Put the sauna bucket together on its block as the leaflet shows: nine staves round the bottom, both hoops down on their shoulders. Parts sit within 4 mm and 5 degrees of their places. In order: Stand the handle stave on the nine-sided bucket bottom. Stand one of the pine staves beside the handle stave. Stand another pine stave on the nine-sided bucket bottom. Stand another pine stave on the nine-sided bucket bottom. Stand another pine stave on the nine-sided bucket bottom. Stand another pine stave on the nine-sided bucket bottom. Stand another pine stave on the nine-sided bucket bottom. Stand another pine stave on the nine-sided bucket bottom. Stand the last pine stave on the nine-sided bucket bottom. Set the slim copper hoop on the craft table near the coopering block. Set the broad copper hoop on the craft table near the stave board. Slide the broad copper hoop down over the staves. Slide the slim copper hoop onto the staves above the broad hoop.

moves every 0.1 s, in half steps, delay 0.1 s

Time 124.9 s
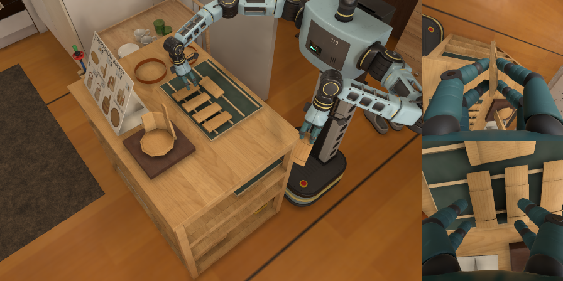C556 R454803543512599506552498415069t519458631i519542631m481542631r481458631e506730585 L570753421484596479449473418004t519510631i519491631m481490631r481510631e650720417

R486564518488482521500e505516532 L545486400511450494500
R497542507 L546486398511450494500
L546486398510450495500
R502508501 L545486400510450495500
L545486400510450495500
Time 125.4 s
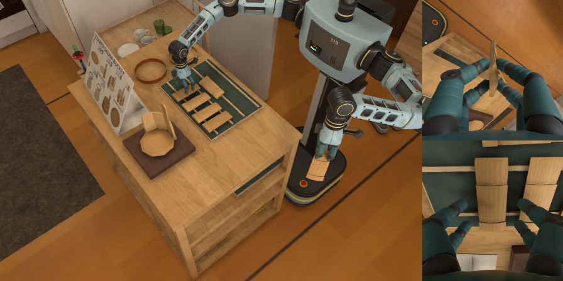C556 R450813546501600500560499420069t519458631i519542631m481542631r481458631e507733591 L578750401495599484478483404004t519510631i519491631m481490631r481510631e653721417

L545484400511450498500i500526485
L545484400511450498500
L545484401511450500500
L543484405511452500500
L537486420509458499500
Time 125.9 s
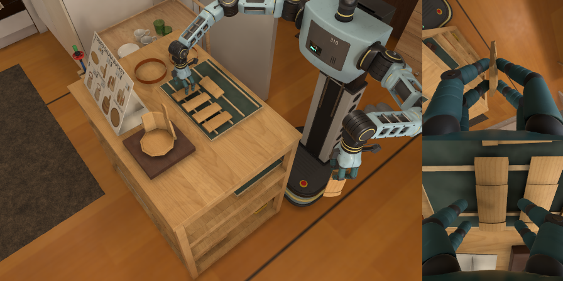C556 R450813546501600500560499420069t519458631i519542631m481542631r481458631e507733592 L587747381501600492511492401004t519510631i519491631m481490631r481510631e652720417

L528490438506468500500
L519494462
hold
L507496494498496499500
hold
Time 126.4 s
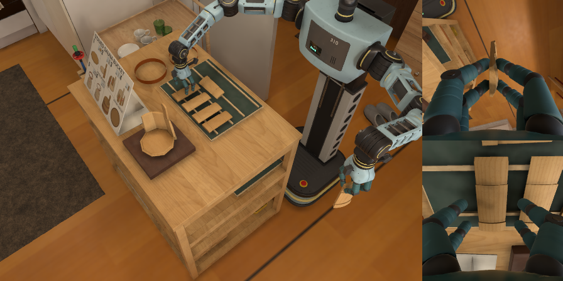C556 R450813546501600500560499420069t519458631i519542631m481542631r481458631e507733592 L591746371501600497528496404004t519510631i519491631m481490631r481510631e647719417

hold
hold
R501514503499500502500 L501500503m500521489r500478488
R501528503
R501540503501500503500
R502544501
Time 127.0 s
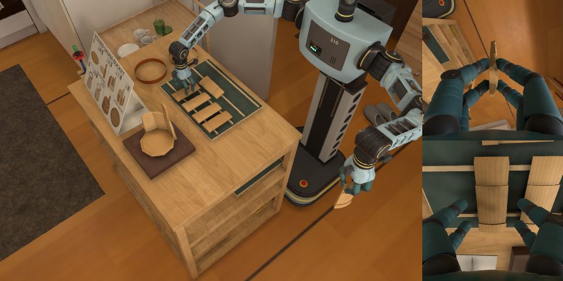C556 R450815546501600500560499420069t519458631i519542631m481542631r481458631e507734591 L592745371502600496528496404004t519510631i519491631m481490631r481511631e647719418

R502544501
R502538501
R502526501
hold
hold
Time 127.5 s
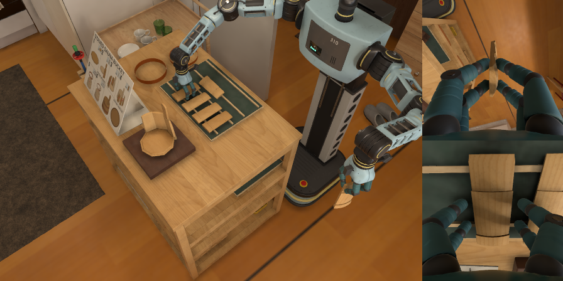C556 R450823546500600500560500420069t519458631i519542631m481542631r481458631e507738589 L591746371502600496528496404004t519510631i519491631m481490631r481511631e647719417

hold
hold
Rt500512500i500488500m500488500r500512500
hold
Rt500507500i500493500m500493500r500507500
Rt500503499i500494499m500494499r500506499
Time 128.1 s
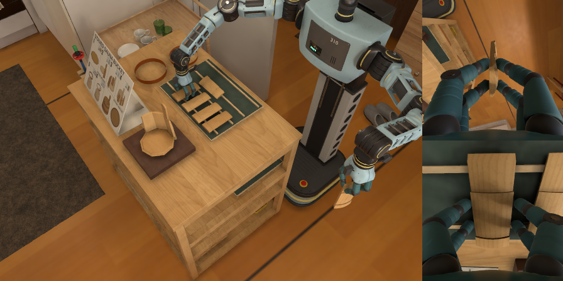C556 R450824546500600500560500420053t519466631i519535631m481535631r481465631e507738589 L591746371502600496528496404004t519510631i519491631m481490631r481511631e647719417

Rt500503499i500494499m500493499r500507499
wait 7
Lt500483492i501527484m501521489r501478489
hold
hold
hold
R503480503
R504460501
R513436494504504495500
R525420486506510490500
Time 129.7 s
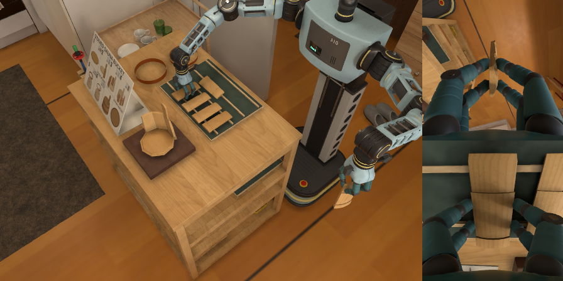C556 R450822546500600500560500420051t519467631i519534631m481534631r481466631e507737590 L591746371502600496528496404004t519510631i519491631m481490631r481511631e647719417

R543408472512518479500
R558400460517526472500
R571402450519530467500
R579410445519532462500
R587422441518532460500
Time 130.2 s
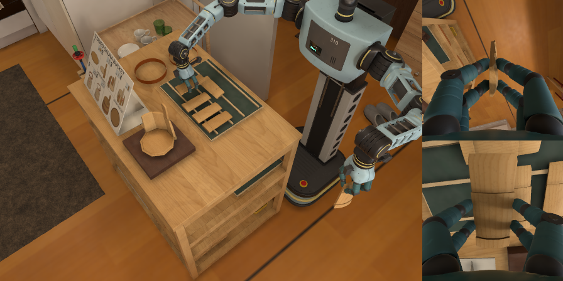C556 R458805541512599507550500413051t519467631i519534631m481534631r481466631e506730587 L591746371502600496528496404004t519510631i519491631m481490631r481511631e647719417

R595434438516532459500e496484438
R601446434516532459500 Li501527484m501520490r501478489
R607456430514532458500
R609464429512532458500
R611466429508534456500
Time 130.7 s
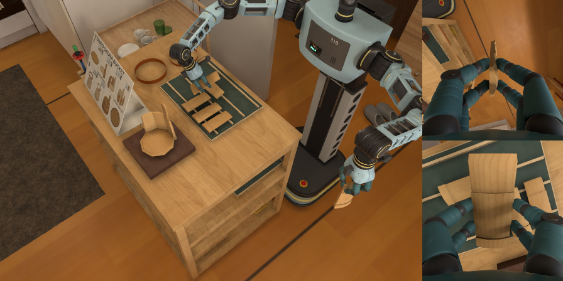C556 R477792528539591512530500405051t519467631i519534631m481534631r481466631e506727578 L591746371502600496528496404004t519510631i519491631m481490631r481510631e647719417

R611468429507534455500
R613468430505534455500
R613468430503532454500
R613468430502532456500
R608468432500532457500
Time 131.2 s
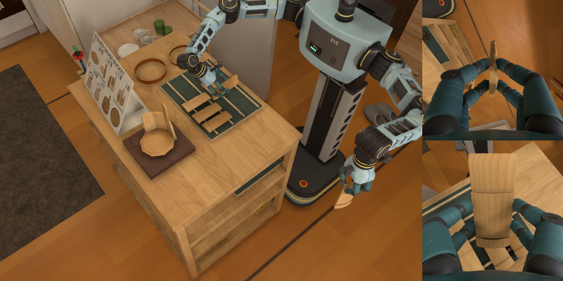C556 R499785514565576505508500400051t519467631i519534631m481534631r481466631e506729574 L592746371502600496528496404004t519510631i519491631m481490631r481510631e647719417

R602470436499530459500
R584476449497526464500
R564482462496520473500
R538488478
Lt499483491i501527483m501520489r501479489
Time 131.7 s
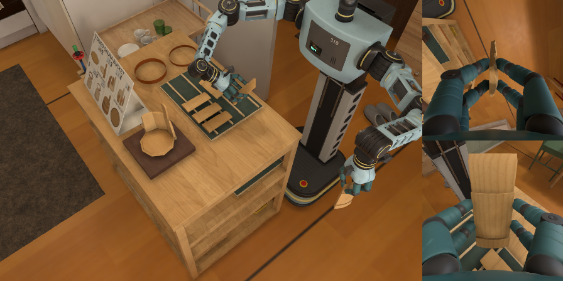C556 R518780502582557492490500401051t519467631i519534631m481534631r481466631e506732575 L592746371502600496528496404004t519510631i519491631m481490631r481510631e647719417

R510496497 Li501527483m501520489r501479489
Li501527483m501520489r501479489
Li501527484m501520490r501479490
R501500503500502500500
hold
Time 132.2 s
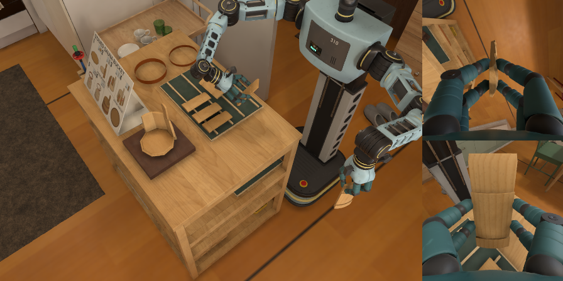C556 R520779500583554489487500401051t519467631i519534631m481534631r481466631e506733575 L592746371502600496528496404003t518510631i519491631m481490631r481510631e647719417

Li501527484m501520490r501479490
Li501527484m501520490r501479490 B500501499
Li501527483m501520489r501479489 B498505492
B495514479
B491524464
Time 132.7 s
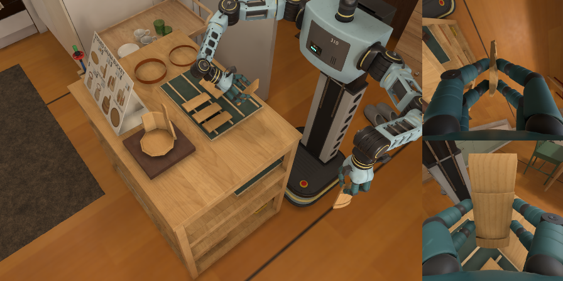C556 R521779501583554487485500401051t519467631i519534631m481534631r481466631e507733576 L590746371502600496527496404003t518510631i519491631m481490631r481510631e647719417

B489534450
B487541439
B485546431
B484549427
B485550426
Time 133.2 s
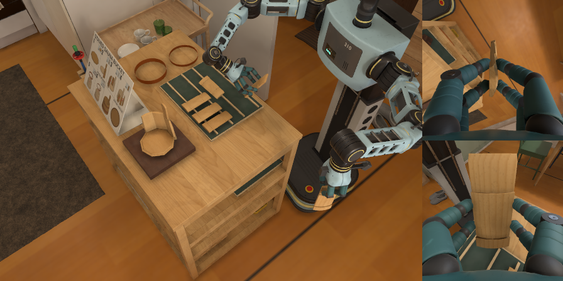C556 R532779511578554470465500406051t519467631i519534631m481534631r481466631e530733586 L572746369501600496506496400003t518510631i519491631m481490631r481510631e638719403

B486548428
B486544434
B488537444
B490529456
B493520470
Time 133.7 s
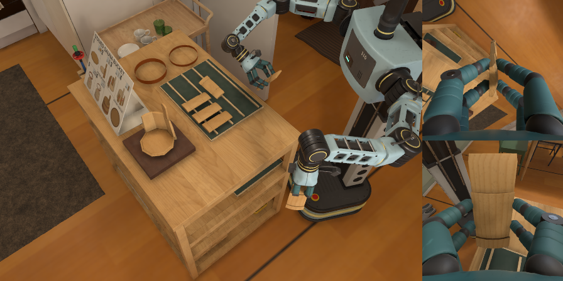C556 R545779518569554453444500417051t519467631i519534631m481534631r481466631e563733592 L552746370500600496483496402003t518510631i519491631m481490631r481510631e623719389

B497510486
hold
hold
hold
hold
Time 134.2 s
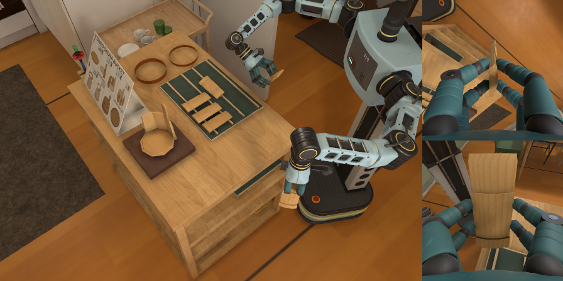C556 R547779519568554450440500420051t519467631i519534631m481534631r481466631e571733592 L547746372500600496479496402003t518510631i519491631m481490631r481510631e619718386

hold
hold
hold
hold
hold
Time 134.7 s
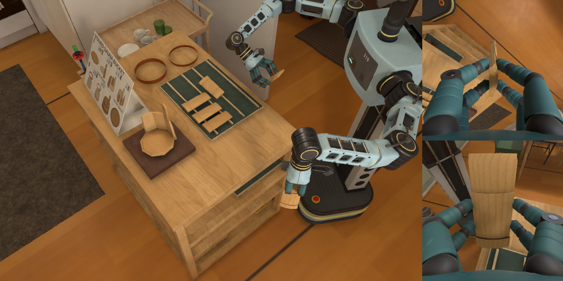C556 R547779519567554450440500420051t519467631i519534631m481534631r481466631e571733592 L548746372500600496479496402003t518510631i519491631m481490631r481510631e619719386

B500502498
B500505495
B499509491
B499513487
B499517482
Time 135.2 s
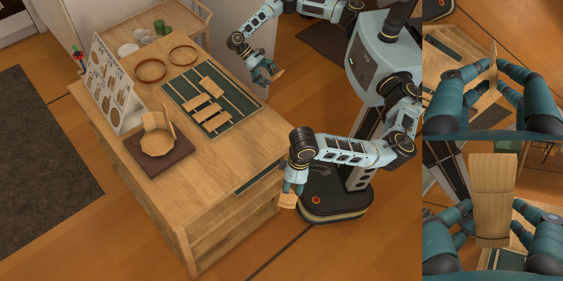C556 R548779519567554449439500421051t519467631i519534631m481534631r481466631e572733591 L546745372500600495477496403003t518510631i519491631m481490631r481510631e618719384

B499521478
B498526474
B498530470
Li501527483m501520490r501479489 B498533466
B499537463
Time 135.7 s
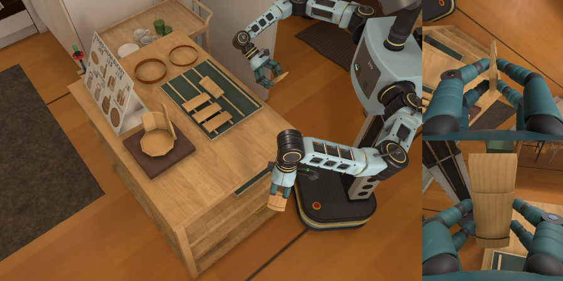C556 R552779516561554443432500427051t519467631i519534631m481534631r481466631e582733587 L537745370499600496468496405003t518510631i519491631m481490631r481510631e610719376

B499540459
B498544455
B498547452
B498550449
B498553446
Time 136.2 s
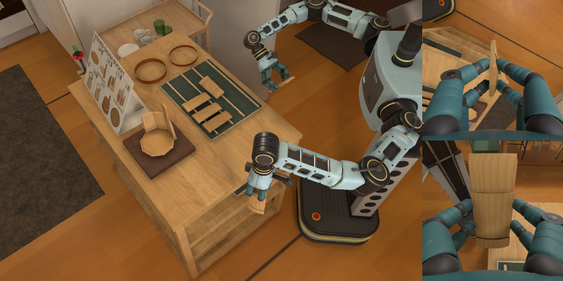C556 R559779511551554434421500439051t519467631i519534631m481534631r481466631e599733576 L519745369499600496453496412003t518510631i519491631m481490631r481510631e594719364

B498555443
B499558440
B499560438
B499563436
B498564435
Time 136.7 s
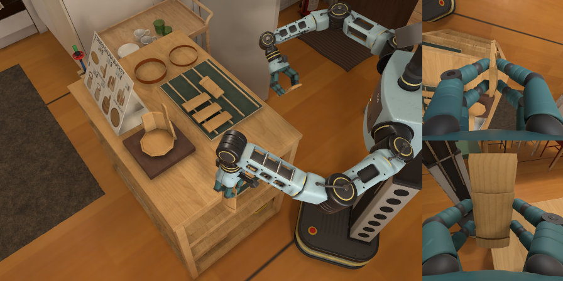C556 R566779502536554424410500457051t519467631i519534631m481534631r481466631e618733557 L497746372498600496435496424003t518510631i519491631m481490631r481510631e569719352

B498566433
B499567431
B499568430
B499569430
B499570429
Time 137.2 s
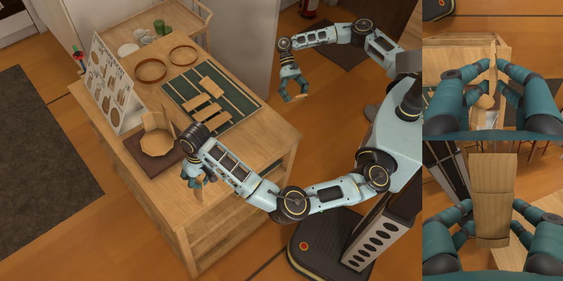C556 R571779490516554418402500481051t519467631i519534631m481534631r481466631e636733531 L472746381497600497418496442003t518510631i519491631m481490631r481510631e537719344

B499570428
B499570428
B499570429
B499569429
B499568430
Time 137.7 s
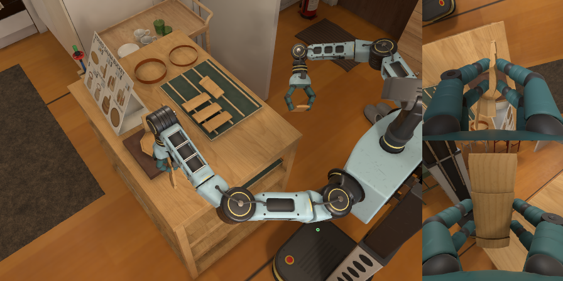C556 R574779477494554416400500507051t519467631i519534631m481534631r481466631e647733499 L449746397496600498406496466003t518510631i519491631m481490631r481510631e502719344

B499568431
B498567432
B498565433
B499563435
B499562437
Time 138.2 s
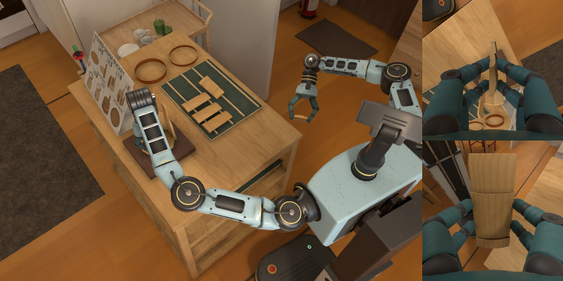C556 R573779464473554421405500532051t519467631i519534631m481534631r481466631e649733467 L432746418496600499401496490003t518510631i519491631m481490631r481510631e471719353

B499560439
B498557441
B498555444
B498552447
B499549450
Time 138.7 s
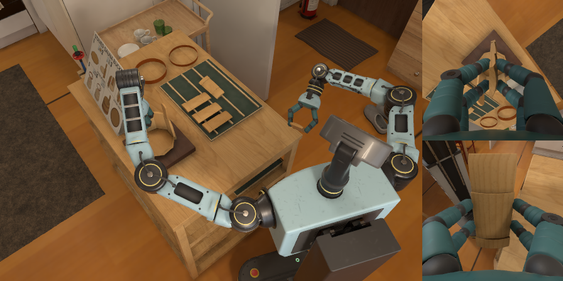C556 R569779453457554428414500552051t519467631i519534631m481534631r481466631e645733439 L422746439496600500401496512003t518510631i519491631m481490631r481510631e445719368

B499546453
B498543456
B498539459
B498535463
B498532468
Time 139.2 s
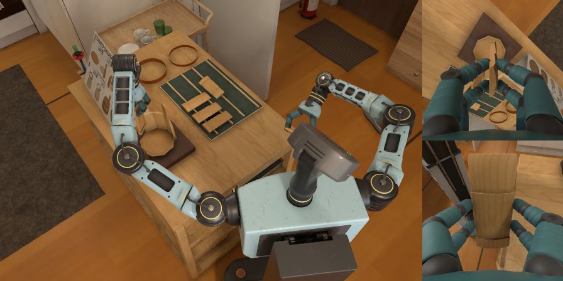C556 R565779446445554436424500565051t519467631i519534631m481534631r481466631e637733419 L418746456496600501404496528003t518510631i519491631m481490631r481510631e428719383

B498528472
B499524475
B499520479
B499516483
B499512488
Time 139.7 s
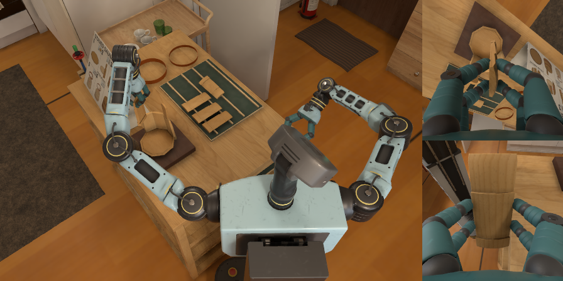C556 R562779442440554442431500572051t519467631i519534631m481534631r481466631e631733408 L417746466496600501407496537003t518510631i519491631m481490631r481510631e419719393

B500508492
hold
hold
hold
hold
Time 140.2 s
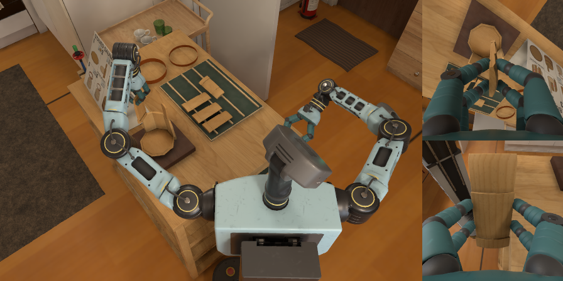C556 R562779441438554443432500573051t519467631i519534631m481534631r481466631e629733405 L417746468496600501408496539003t518510631i519491631m481490631r481510631e417719395

hold
hold
L487504506
L470512516
L444526534500502500500
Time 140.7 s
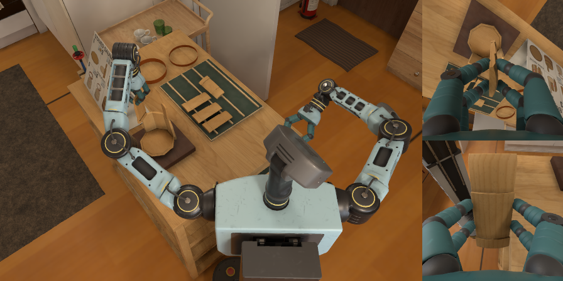C556 R562779441438554443432500573051t519467631i519534631m481534631r481466631e629733405 L416746468496600501408496539003t518510631i519491631m481490631r481510631e417719395

L427544545
L427568545502502501500
L437590536
L459606523
L479616509
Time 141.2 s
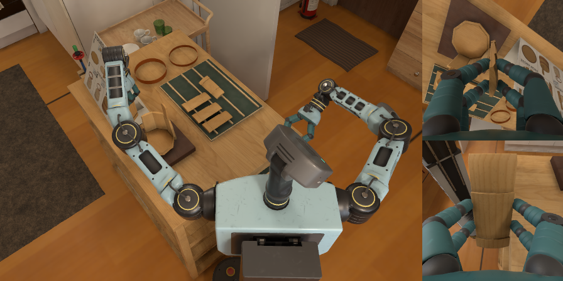C556 R562779441438554443432500573051t519467631i519534631m481534631r481466631e629733405 L403758476497600501408497540003t518510631i519491631m481490631r481510631e424720403

L494620500
L504622495
L507616492
L510606491
L510584491
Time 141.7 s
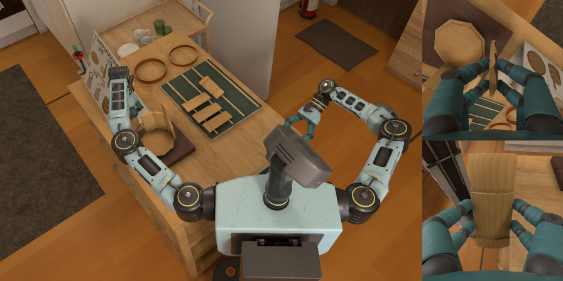C556 R562779441438554443432500573051t519467631i519534631m481534631r481466631e629733405 L402782477496600501408496540003t518510631i519491631m481490631r481510631e421730401

L511560489
L510534491
L507516494
hold
hold
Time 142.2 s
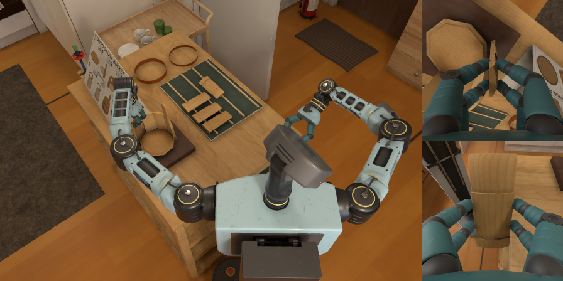C556 R562779441438554443432500573051t519467631i519534631m481534631r481466631e629733405 L403792476496600501408496540003t518510631i519491631m481490631r481510631e419734399

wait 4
L504496495
hold
hold
L503496497i500528482
hold
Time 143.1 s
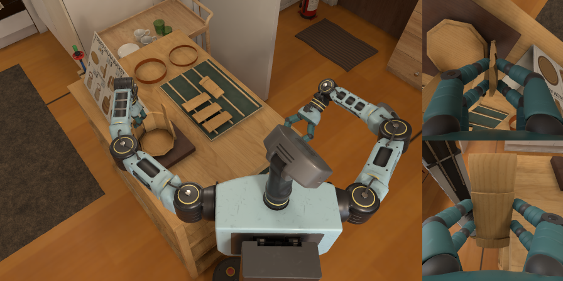C556 R562779441438554443432500573051t519467631i519534631m481534631r481466631e629733405 L403792476496600502408496540003t518510631i519491631m481490631r481510631e418734399

hold
L506500496
L507504494
L508508495
L508508495503498499500
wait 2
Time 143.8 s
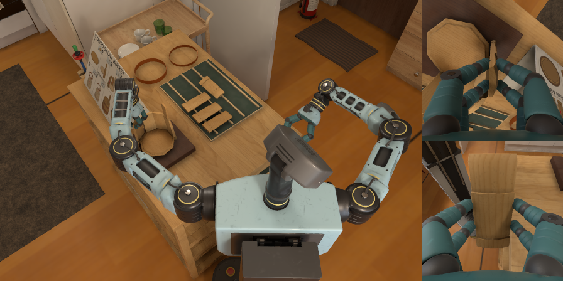C556 R562779441438554443432500573051t519467631i519534631m481534631r481466631e629733405 L404793476496600502408496539003t518510631i519491631m481490631r481510631e418735398

L501500496500500500500
hold
hold
L501498498501500498500
L501494496
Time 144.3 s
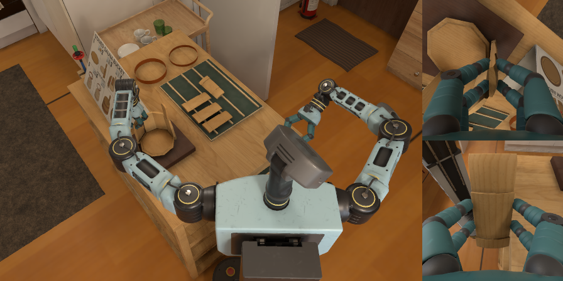C556 R562779441438554443432500573051t519467631i519534631m481534631r481466631e629733405 L404793475496600502408496539003t518510631i519491631m481490631r481510631e418735398

L503494497501498498500
L508494497
L510496497
L510496497
L510498497
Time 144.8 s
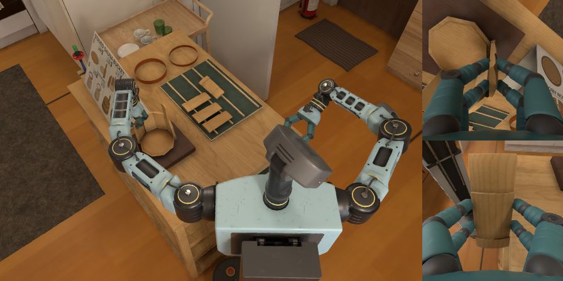C556 R562779441438554443432500573051t519467631i519534631m481534631r481466631e629733405 L405793476497600502408496538003t518511631i519491631m481490631r481510631e417735398

hold
L507500498
hold
hold
hold
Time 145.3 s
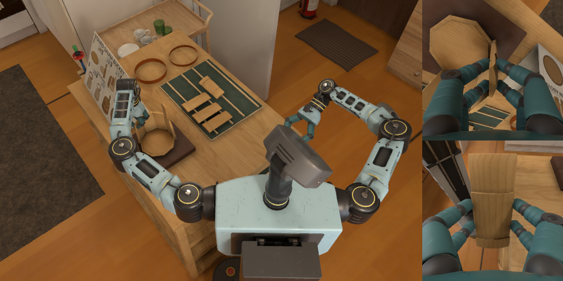C556 R562779441438554443432500573051t519467631i519534631m481534631r481466631e629733405 L406793476497600502408496538003t518510631i519491631m481490631r481510631e417735398

L501496496499500497500
hold
hold
L503496497
L505498498
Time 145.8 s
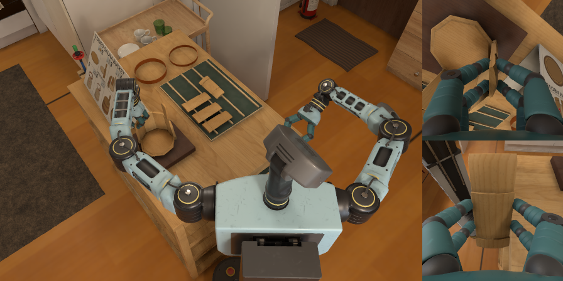C556 R562779441438554443432500573051t519467631i519534631m481534631r481466631e629733405 L406793476498600502408498538003t518510631i519491631m481490631r481510631e418735398

hold
L503500497
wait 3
Lt500491497i500515493m500510496r500489496
Lt500501500i500499500m500501500r500501500
Lt500502500i500498500m500498500r500502500
Lt500504500i500496500m500496500r500504500
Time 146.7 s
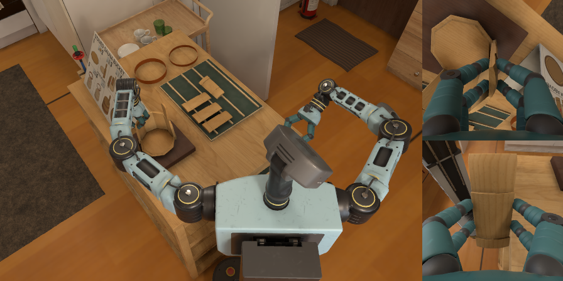C556 R562779441438554443432500573051t519467631i519534631m481534631r481466631e629733405 L406793476498600502408498538006t518512631i519489631m481489632r481512631e418735398

Lt500510499i500489499m500489499r500510499
Lt500523500i500475499m500477499r500523499
Lt500520500i500478500
Lt500513500i500485500m500486500r500514500
Lt500504500
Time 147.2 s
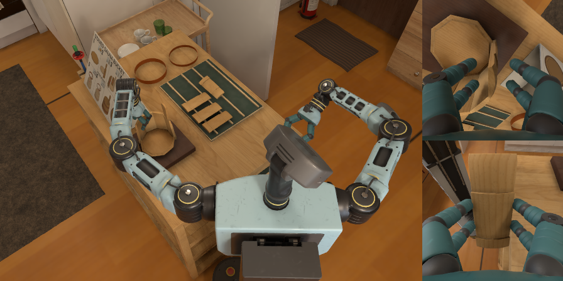C556 R562779441438554443432500573051t519467631i519534631m481534631r481466631e629733405 L406793476498600502408498538049t518533631i519468631m481469631r481532631e418735398

Li500498500
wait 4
L501488496
L503470497
L503446497
L504424495502502501500
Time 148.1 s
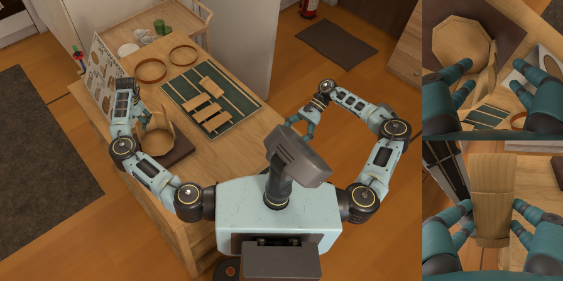C556 R562779441438554443432500573051t519467631i519534631m481534631r481466631e629733405 L406791476498600502408498538054t518535631i519465631m481466631r481535631e418735398

L504404495501508503500
L504386495502518505500
L512378492503530508500
L525382486505540510500
L549400478506546511500
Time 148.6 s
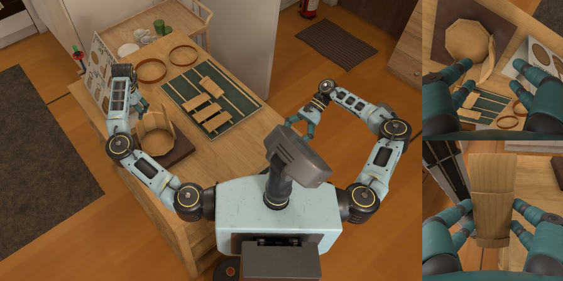C556 R562779441438554443432500573051t519467631i519534631m481534631r481466631e629733405 L407771475496600504412494548054t518535631i519465631m481466631r481535631e417729397

L579424468506548511500
L604450459507550509500e478486468
L622470451507548509500
L632484446508548507500
L639490446508548507500
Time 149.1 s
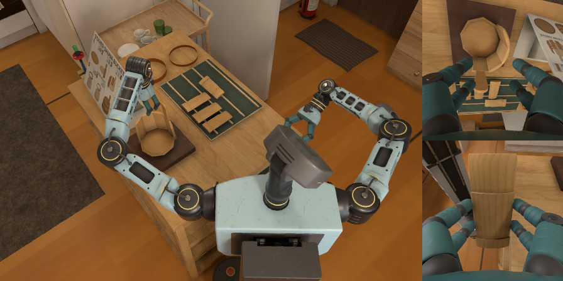C556 R562779441438554443432500573051t519467631i519534631m481534631r481466631e629733405 L424758470490599512433485573054t518535631i519465631m481465631r481535631e413725391

L641492445509548505500
L639494445509548505500
L639494445509548504500
L639494445509548504500
L639494445510548502500e515488521
